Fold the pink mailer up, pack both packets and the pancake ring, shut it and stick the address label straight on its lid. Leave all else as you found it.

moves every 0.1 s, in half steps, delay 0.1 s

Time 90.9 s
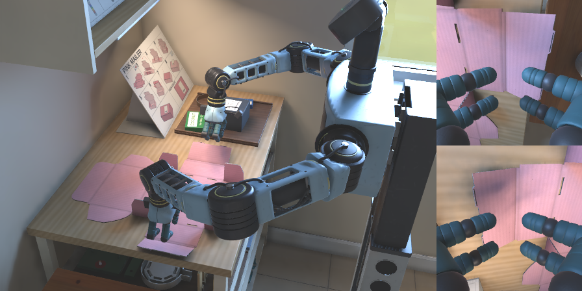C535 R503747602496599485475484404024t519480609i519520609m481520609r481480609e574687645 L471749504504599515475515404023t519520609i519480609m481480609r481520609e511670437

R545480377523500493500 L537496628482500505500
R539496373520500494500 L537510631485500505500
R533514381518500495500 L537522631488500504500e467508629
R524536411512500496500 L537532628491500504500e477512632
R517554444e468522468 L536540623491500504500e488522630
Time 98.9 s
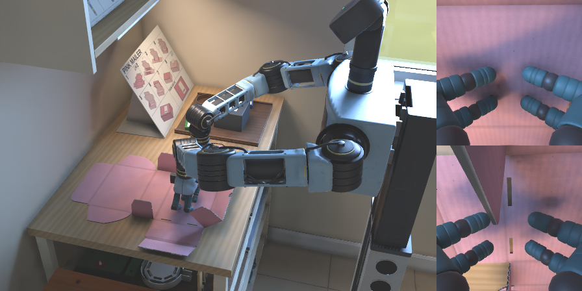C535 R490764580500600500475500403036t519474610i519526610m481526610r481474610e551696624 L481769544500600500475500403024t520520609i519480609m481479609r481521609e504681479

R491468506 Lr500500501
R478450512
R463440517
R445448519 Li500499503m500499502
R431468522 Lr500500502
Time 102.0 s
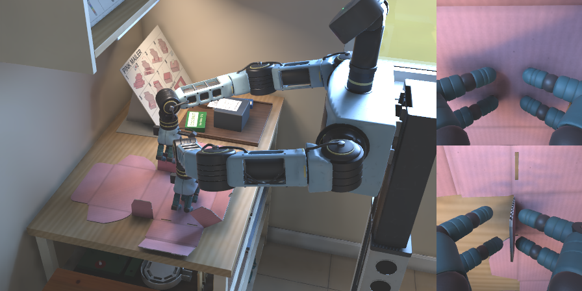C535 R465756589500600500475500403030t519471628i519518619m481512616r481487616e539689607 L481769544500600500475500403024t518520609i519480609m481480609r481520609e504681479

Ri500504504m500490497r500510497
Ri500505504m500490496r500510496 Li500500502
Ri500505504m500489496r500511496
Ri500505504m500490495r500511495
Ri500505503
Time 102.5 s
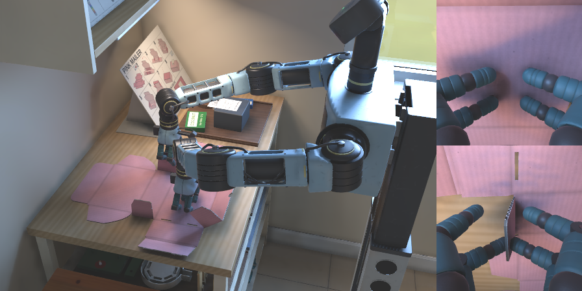C535 R465756589500600500475500403044t519463631i519523624m481507616r481493617e539689607 L481769544500600500475500403024t518520609i519480609m481480609r481520609e504681479

Ri500505503m500490494 Lt501503504
R502500494500498500500i500506503
R503500492500496500500
R506496490
R510494492
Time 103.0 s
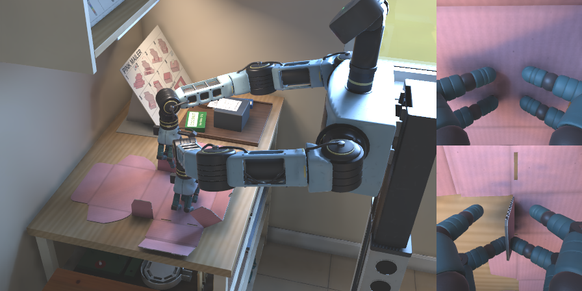C535 R465755588500600500476500403052t519463631i519532629m481507617r481493617e539689607 L481769544500600500475500403024t520519609i519480609m481480609r481520609e504681479

R514492493
R519492493 Lt498505505
R523492491
R525490490 Li500501501m500499501
R532490487 L502520494
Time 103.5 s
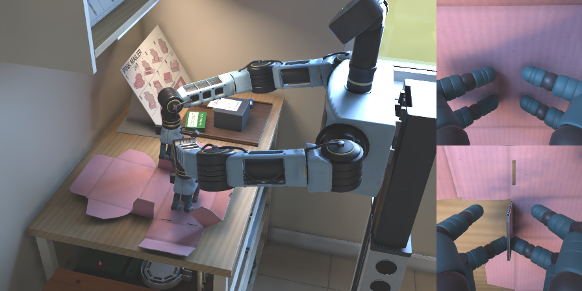C535 R468754587499600500476500403053t519463631i519532629m481507617r481493617e540689611 L481769544500600500475500403024t520520609i519480609m481480609r481520609e504681479

R539492487
R546494484 Lr500501501
R551498483 Lt500505504
R555506481
R560514481 Lr500502501
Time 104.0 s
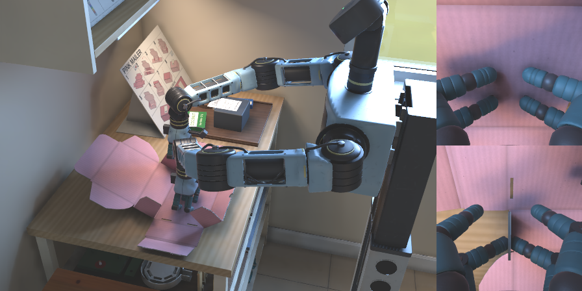C535 R475752585499600500476500403053t519463631i519532629m481507617r481493617e544690617 L482769544500600500475500403024t519520609i519480609m481480609r481519609e504681479

R558522483
R556530483
R550536485 Li500499501
R541538488
R530538491
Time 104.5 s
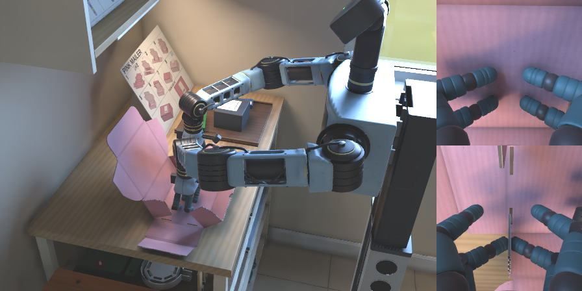C535 R486756582499600500476500403053t519463631i519532629m481507617r481493617e550693624 L482769544500600500475500403023t519520609i519481609m481480609r481520609e504681479

R518534495
R509534496 Lr500502501
R503532499
R498528499 Lt500504504
Li500498501r500502501
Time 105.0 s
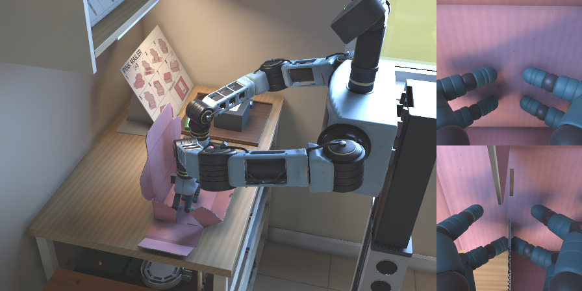C535 R490760581499600500476500403053t519463631i519532629m481507616r481494617e551695625 L482769544500600500475500403024t519520609i519481609m481480609r481520609e504681480

hold
Ri500505502
hold
hold
L507494493503500499500
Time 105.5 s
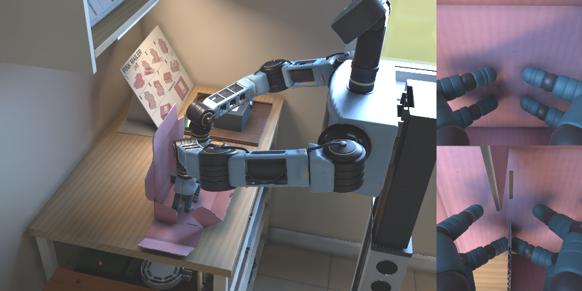C535 R490762580499600500476500403057t519463631i519536631m481507616r481494616e551695624 L482769544500600500475500403023t519520609i519480609m481480609r481520609e504681480

L518466490506500499500
L536428488510500499500
L557398489513500499500t499501501i500501500r500499500
L591402487514500497500t500497497i500501499m500501499
L613426487512500496500r500499499
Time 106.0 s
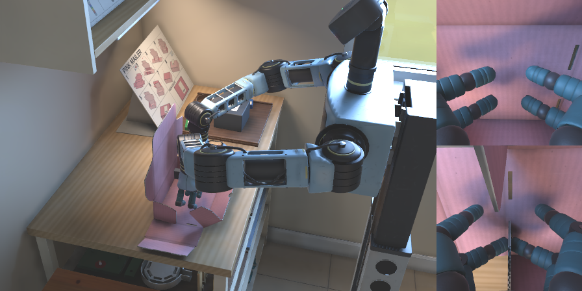C535 R489762581499600500476500403058t519463631i519537631m481507616r481493616e551695625 L486761543500600504475504403029t519524613i519479610m481479610r481521610e503675473

L615456488509502494500t500497497
L607478492506502494500e507558455
L593490496505502496500t500499499e528654449
L581496492e551702454
L586506491503498499500e580718471
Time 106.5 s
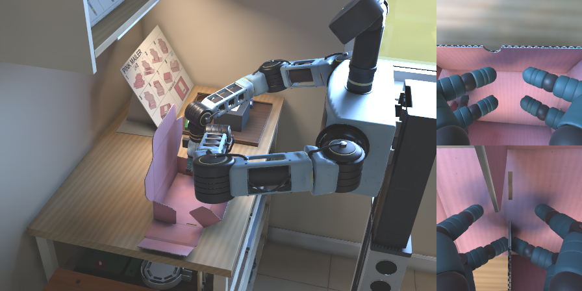C535 R489762581499600500476500403058t519463631i519537631m481507616r481493616e551695625 L509751542503599511473511404024t518520609i519480609m481480609r481520609e505687460

L599518494504496500500e604704493
L591542513e597660515
L569566533503494499500
L535570542
L508558539
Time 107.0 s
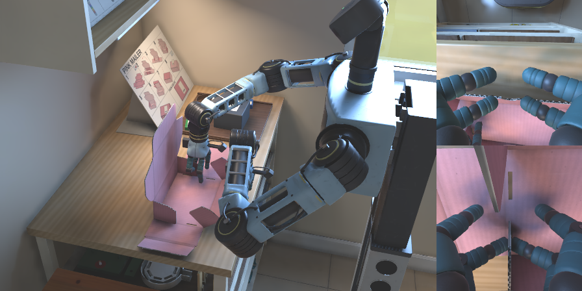C535 R489762581499600500476500403058t519463631i519537631m481507616r481493616e551695624 L524756544503599513475514404024t518520609i519480609m481480609r481520609e519714461

L488526530
L475498520
L464478515
R502508501 L455472511
R503504499 L449476513
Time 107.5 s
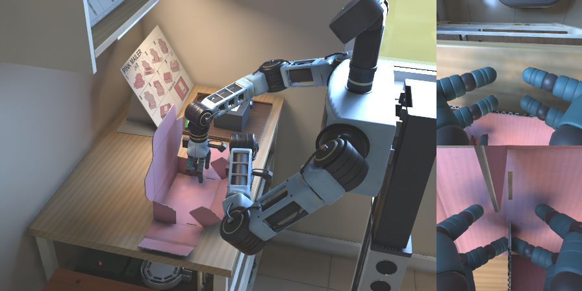C535 R489762581499600500476500403058t519463631i519537631m481507616r481493616e551695624 L522761550504599513476514404024t518520609i519480609m481480609r481521609e520716467

R506498499 L448484514
R507492497 L452492512r500499501
R509488496 L460496510
R509488494 L470498507m500499501r500499501
L476502504
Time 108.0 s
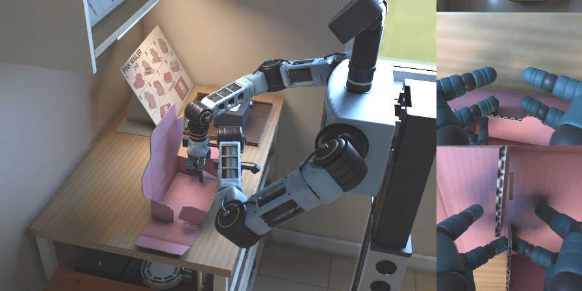C535 R489761581500600500476500403058t519463631i519537631m481507617r481493618e551695625 L513757553503599514476514404024t518520609i519480609m481481607r481520609e518713469

Lm500498503
L491504499
Lm500498503
L498502499
hold
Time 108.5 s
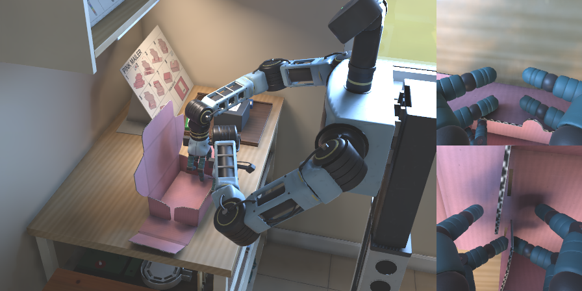C535 R490760581500600500476500403058t519463631i519537631m481507617r481492618e551695625 L511758553503599514475514404024t518520609i519480609m481480609r481520609e518713470

hold
L501502503
L501502506
L499502509
L501502510
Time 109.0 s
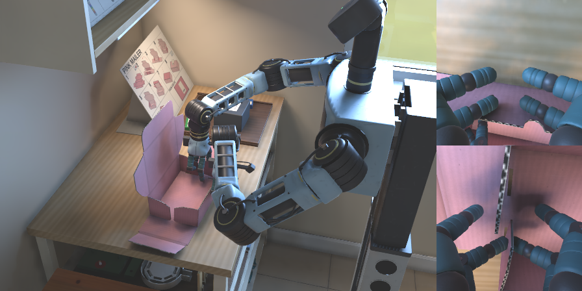C535 R490760581500600500476500403058t519463631i519537631m481507617r481492618e551694625 L511758554503599514476514404024t518520609i519480609m481480609r481520609e518713471

L500500507m500498501
hold
L499500502500500500500
L500500500
hold
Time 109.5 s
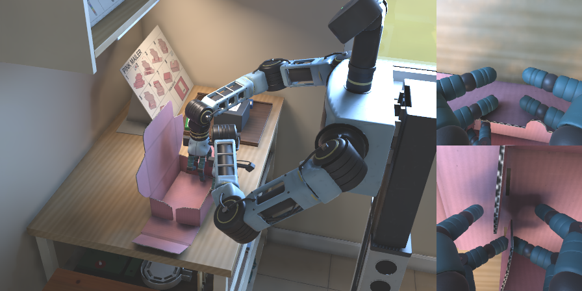C535 R490760580500600500476500403058t519463631i519537631m481507617r481492618e551694625 L511758555503599514475514404024t518520609i519480609m481480610r481520609e518713472

Lm500498500
Rt500507501i500493500
Rt500519501i500488501
Rt500521500i500482498 Lm500499500
Rt500522498i500483497
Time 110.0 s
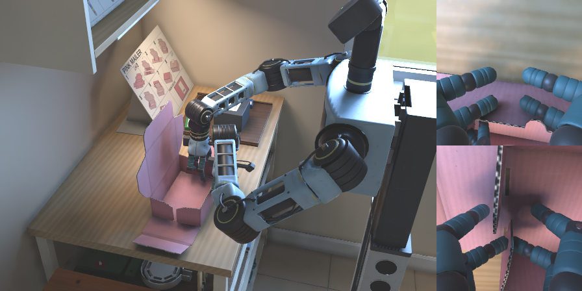C535 R490760580500600500476500403039t519475632i519530632m481507617r481492618e551694625 L511758555503599514475514404024t518520609i519480609m481479609r481520609e518713472

Rt500522495i500483496
Rt500516496i500485497
Ri500487497
Rt500504499i500487497
hold
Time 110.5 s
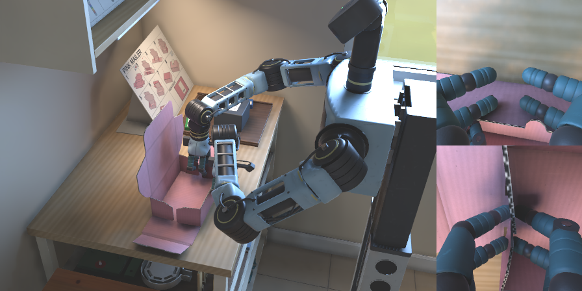C535 R490760580500600500476500403000t519496629i519511629m481507617r481492618e551694625 L511758555503599514475514404024t518520609i519480609m481479609r481520609e518713472

Lm500500501
hold
Rt500509495 Lm500500501
Rt500512493 Lm500499500
Rt500516490 Lm500499500
Rt500518489
Rt500519487
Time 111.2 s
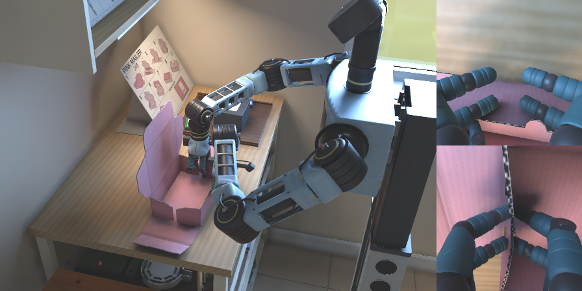C535 R490760581500600500476500403000t519498628i519512630m481507617r481493618e551694625 L511758555503599514475514404024t518520609i519480609m481480609r481520609e518713472

hold
hold
hold
L502484482500502500500t500505501i500495501m500494500r500506500
L504466464503506499500t500516510i500482511m500479511r500518510
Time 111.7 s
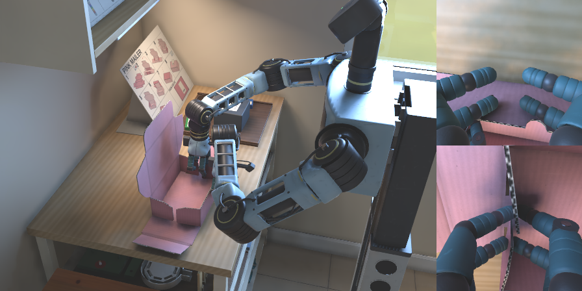C535 R490760580500600500476500403000t518501627i519514630m481507617r481493618e551694625 L511758555503599514475514404024t518520609i519480609m481480609r481520609e518713472

L503446440506508499500m500476512
L495436423507510497500t500513508m500483509
L469440411509508496500m500495503
R501500498 L439452406510506495500m500501500
L415464407512504496500r500501501
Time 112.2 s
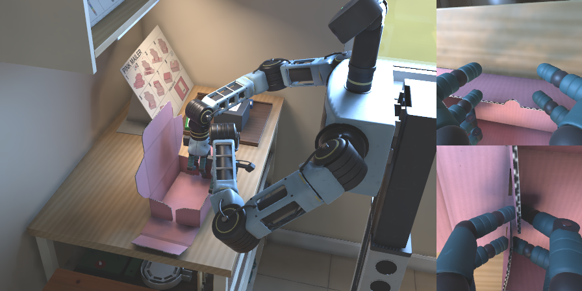C535 R490760580500600500476500403000t519502626i519515631m481507617r481493618e551694625 L508748543505598518471519406059t518538620i519463620m481460621r481537619e517709456

L399470409513502494500
L391474411513502494500
L389476410515500495500m500501500
L389478410514500497500
L390482408514500497500
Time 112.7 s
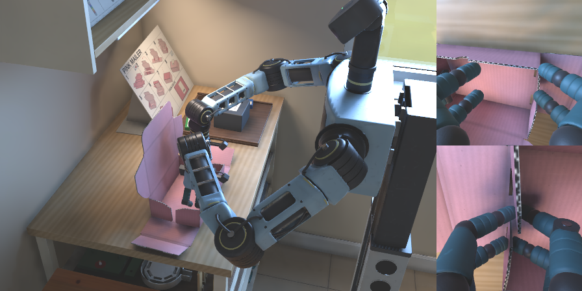C535 R490760580500600500476500403000t519502626i519515631m481507617r481493618e551694625 L490743527509596526470528409060t518538620i519462620m481461620r481538620e518704444

L394490406515500495500
L403502400517500496500
L418522395517500496500
L434540391517498496500
L454546404514498497500
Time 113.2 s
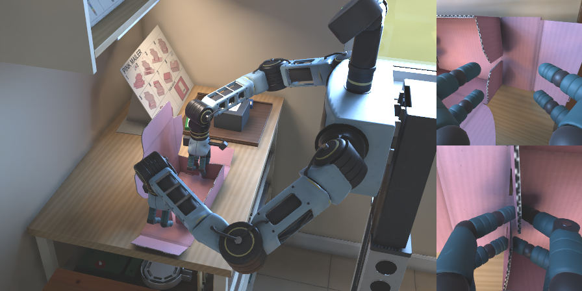C535 R490760580500600500476500403000t519502626i519515631m481507617r481493618e551694625 L470742508512592537471539412060t518538620i519462620m481462620r481538620e520700436

L470542424511498498500
L484528451
hold
hold
hold
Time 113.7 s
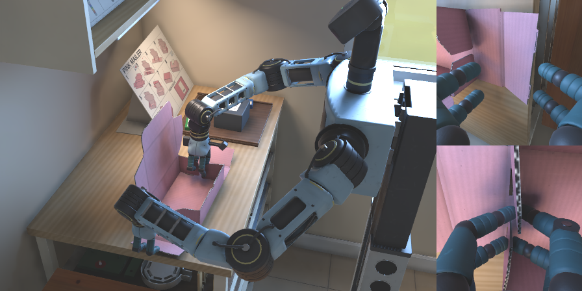C535 R490760580500600500476500403000t519502626i519515631m481507617r481493618e551694625 L463749494514589544473546415060t518538620i519462620m481462620r481538620e523700432

hold
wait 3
L502498504
hold
hold
hold
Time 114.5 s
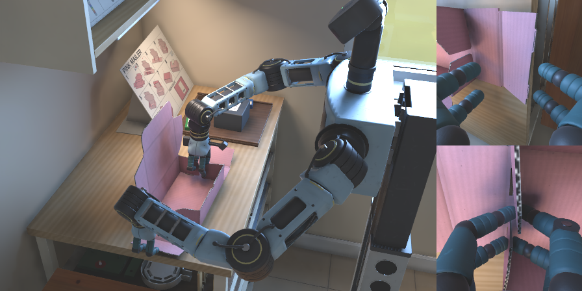C535 R490760580500600500476500403000t519502626i519515631m481507617r481493618e551694625 L463749494514589543473545415060t518538620i519462620m481462620r481538620e523700432

hold
R502500501499500497500 L503524502
R502502501499500494500 L505550508503500499500
R502502501498500492500 L507564519
R501502498496500491500 L510560533
L518546550
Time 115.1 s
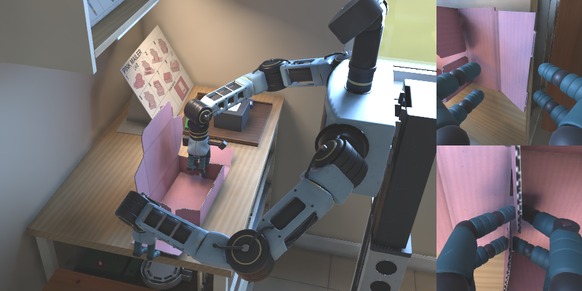C535 R490760580503600499476500403000t519502626i519515631m481507617r481493618e551694624 L464756496514588544473547416060t518538620i519462620m481462620r481538620e523703435

L523530564502500501500
R502502501 L527514572
L525504573
L522486559
R502502501501500498500 L516470546504500498500
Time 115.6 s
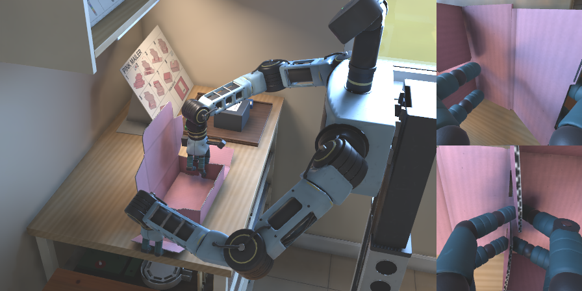C535 R490760580505600498476499403000t519502626i519515631m481507617r481493618e550695624 L468761508514588545473547416060t518538620i519462620m481462620r481538620e522707439

L513454535509500496500
L513442532515502495500t500499500
L514434533520502494500t500498500
L516430539526502493500
L518430547531500489500r500497500
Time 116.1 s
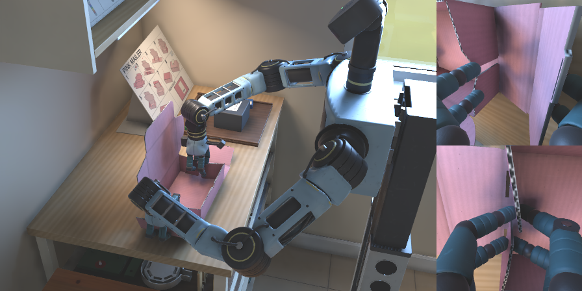C535 R490760580506600498476500403000t519502626i519515631m481507617r481493618e550695624 L470752515516584551473554420061t518539620i519462620m481462620r481540620e521706439

L520436553535500487500
L522446559536500488500
L523456560539500487500t500498500
L521468556539500487500r500498500
L519476545536500488500
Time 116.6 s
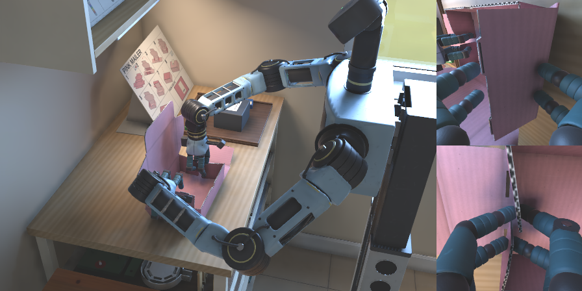C535 R490760580506600498476500403000t519502626i519515631m481507617r481493618e550694624 L473741525522571567478570432059t518537620i519462620m481462620r481538620e522707441

L509474515527500491500t500500501
L497468479t500501500
L481466438508500498500
L469468404t500501500r500501500
L461482383
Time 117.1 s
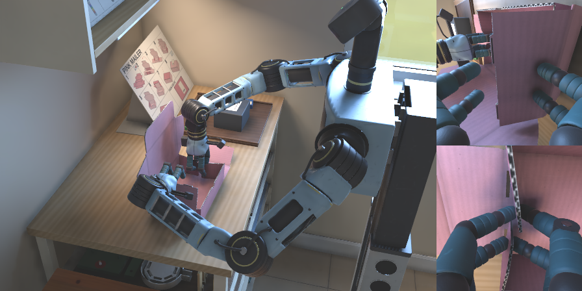C535 R490760580506600498476499403000t519502626i519515631m481507617r481493618e550694624 L474735527525558577482581445059t518538620i519462620m481462620r481537620e523709440

L459498371
L460522370
L461542375497500501500
L468566394494500501500
L475580417492500502500
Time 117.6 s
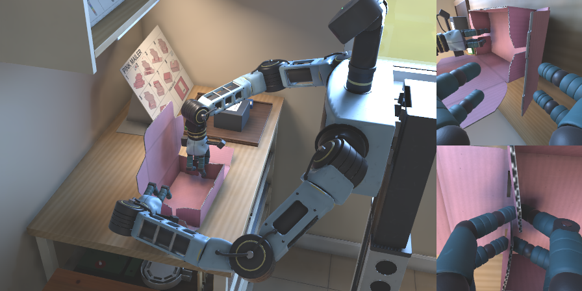C535 R490760580506600498476499403000t519502626i519516631m481507617r481493618e550694624 L465737500525557578482582446060t518538620i519462620m481462620r481538620e524704434

L488582452492500502500
L497574482491500504500
L503550499
hold
hold
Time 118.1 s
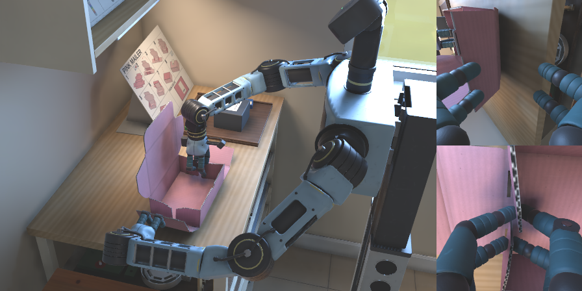C535 R490760580506600498476499403000t519502626i519516631m481507617r481493618e550694624 L462750493525561576481580443060t518538620i519462620m481462620r481538620e524705436

hold
hold
hold
L507508514503500499500t500497497i500502498m500503498r500498498
L511516528t500495499i500508499m500508499r500493499
L518518547506500499500t500496497i500504497m500504497r500496497e504524519
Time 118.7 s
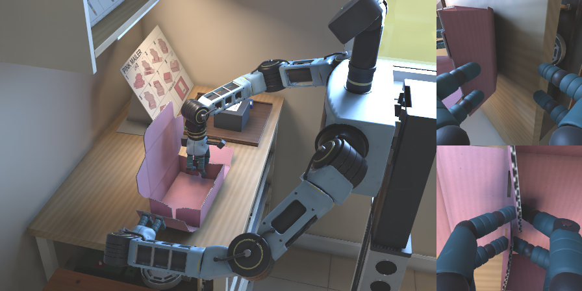C535 R490760580506600498476499403000t519502626i519516631m481507617r481493618e550694624 L463752494524561575481579442057t518536619i519463619m481463620r481537619e524706437

L522512562506500499500t500494499i500509498m500509498r500491498
L528506575507500497500t500501500i500498500m500498500r500502500
L529502580t500501499i500498499m500499499r500502499
L530490583507500497500r500503499
L530478583
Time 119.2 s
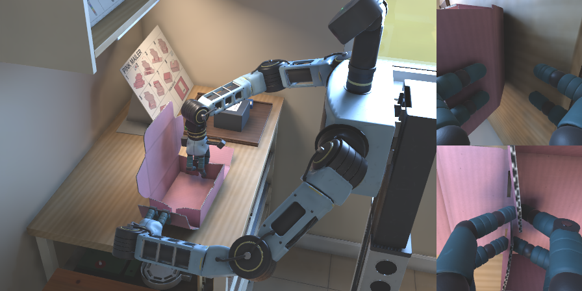C535 R490760580506600498476499403000t519502626i519516631m481507617r481493618e550695624 L467754507525558577482581445050t518534617i519467617m481467618r481533618e525711440

L531468582508500498500m500499499
L529462578
L527464572m500498499
L525466566499500502500m500498500
L520474558491500504500
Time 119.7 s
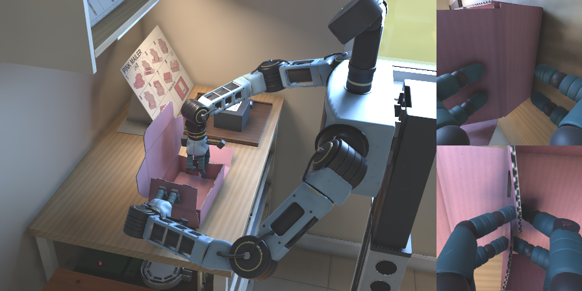C535 R490760580506600498476499403000t519502626i519516631m481507617r481493618e550695624 L472748522526555579483583448050t518534617i519467616m481467616r481533617e525713442

L518482550482500505500m500499500
L514490537473500509500
L512498526464500512500
L509502520457500515500
L507506514453500515500m500499501
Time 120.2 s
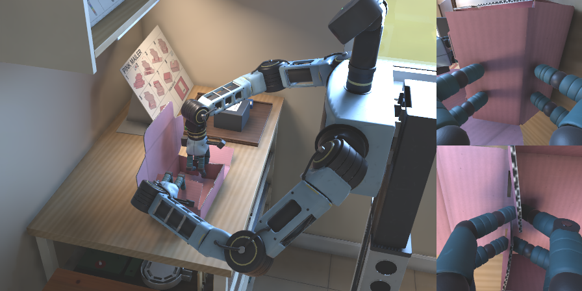C535 R490760580506600498476499403000t519502626i519516631m481507617r481493618e550695624 L475746530523566571479575437051t518534617i519467616m481467616r481533617e523711443

L505508510451500516500
L504510509451500516500
L504512509451500516500
L504514509451500516500
L503516507451500516500
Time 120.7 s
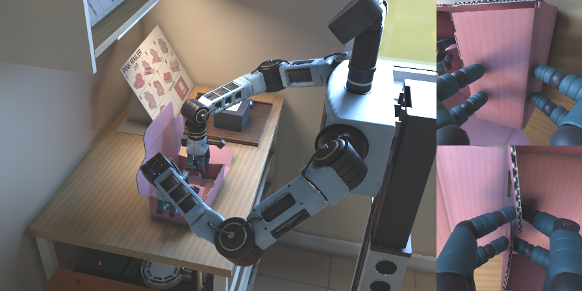C535 R490760580506600498476499403000t519502626i519516631m481507617r481493618e550695624 L475749532514589544472546416051t518534617i519467616m481467617r481533617e516705450

L504516505454500516500
L502518504455500514500
L503518502458500514500
L503512502469500511500
L502506501
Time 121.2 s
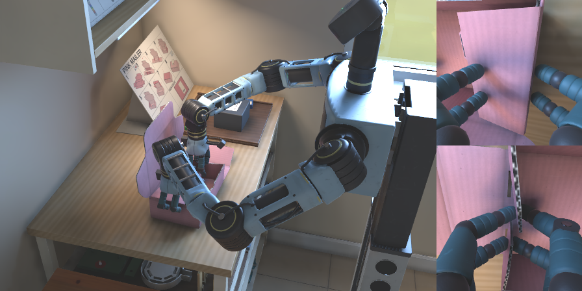C535 R490760580506600498476499403000t519502626i519516631m481507617r481493618e550695624 L475752532505599515469516406051t518534617i519467616m481466617r481533617e512702458

hold
Lm500499500
hold
hold
L501512498493500503500t500490493i500510493m500510493r500490493
